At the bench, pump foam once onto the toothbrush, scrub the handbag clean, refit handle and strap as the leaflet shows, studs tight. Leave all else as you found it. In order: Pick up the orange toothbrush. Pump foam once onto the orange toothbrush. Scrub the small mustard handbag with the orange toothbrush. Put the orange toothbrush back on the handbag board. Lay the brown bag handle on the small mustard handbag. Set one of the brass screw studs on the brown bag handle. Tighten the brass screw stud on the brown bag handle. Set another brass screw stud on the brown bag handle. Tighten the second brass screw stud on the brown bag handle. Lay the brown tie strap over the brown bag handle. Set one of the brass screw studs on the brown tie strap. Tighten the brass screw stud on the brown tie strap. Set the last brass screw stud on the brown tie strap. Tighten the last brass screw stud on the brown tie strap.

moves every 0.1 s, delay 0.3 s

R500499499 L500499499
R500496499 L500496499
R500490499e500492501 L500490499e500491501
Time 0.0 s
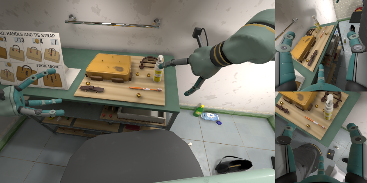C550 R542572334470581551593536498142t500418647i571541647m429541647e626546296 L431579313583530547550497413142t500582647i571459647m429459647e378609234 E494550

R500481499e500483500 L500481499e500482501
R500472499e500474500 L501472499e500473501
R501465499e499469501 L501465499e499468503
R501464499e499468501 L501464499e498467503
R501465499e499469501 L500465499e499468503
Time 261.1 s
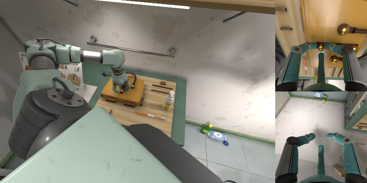C553 R629567267531579553424487564037t500473647i523513646m477513646e629556178 L473650370500600500470500596029t500523646i519489646m480489646e410569348 E542553

hold
L499499499
hold
hold
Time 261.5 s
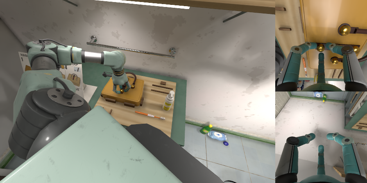C553 R629567267531579553424487564037t500473647i523513646m477513646e629556178 L473651370500600500470500596029t500523646i519489646m480489646e410569348 E542553

Lt500495500i496502500m504502500
hold
Lt500495500i496502500m504502500
Lt500495500i496503500m504502500
Lt500495500i500500499m504502500
Lt500499500i498501499m501500500
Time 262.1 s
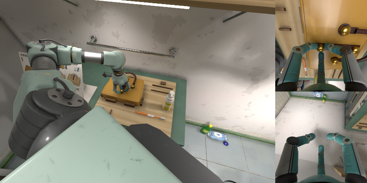C553 R629567267531579553424487564037t500473647i523513646m477513646e629556178 L473651370500600500470500596022t500518646i517490647m483491646e410569348 E542553

Lt500495497i492505496m507503496
Lt500491495i487508493m512506493
hold
Li488507494
Lm510506495
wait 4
L500498499
hold
hold
L500497499500509500500
L500498499500517500500
L500498499500525500500
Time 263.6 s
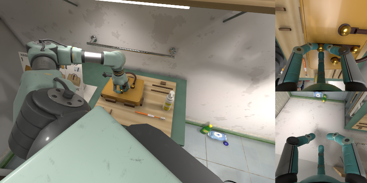C553 R629567267531579553424487564037t500473647i523513646m477513646e629556178 L473651370500600500470500596018t500516646i515491646m485492646e410569348 E542553

L501498499500528500500
L501498499500529500500m512504495
L501498499500529500500t500491496i489510494m514503494
L501498499500529500500t500489495i488512493m516503493
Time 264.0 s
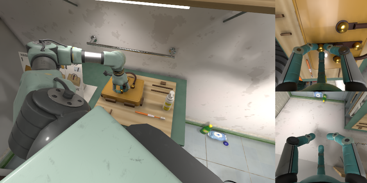C553 R629567267531579553424487564037t500473647i523513646m477513646e629556178 L473651370499600500491500600018t500516646i514490646m484494646e410569348 E542553

L500498499500529500500t500488494i486514491m517503492
L500498499500529499500i486516490m518502492
L500498499500527499500i487517490
L500498499500520499500m518501492
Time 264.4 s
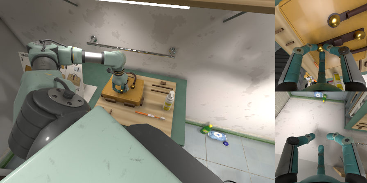C553 R629567267531579553424487564037t500473647i523513646m477513646e629556178 L473651370499600500519500598017t500515646i514488646m484495646e410570348 E542553

Li488518491m518500492
hold
Li489519490m519498492
hold
